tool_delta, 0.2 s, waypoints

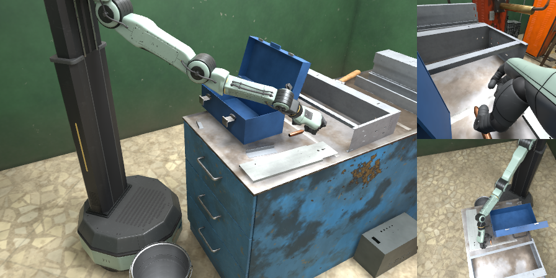R 438 791 1300, 11 83 55, 96 5 -26, 27, tips 22 24 129, 22 89 130, 8 53 90, -13 48 80. Camera 1642, 0 55 83, 100 0 0

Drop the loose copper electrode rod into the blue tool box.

R500500505500499500501t500500500i500501500m500500500r500500500
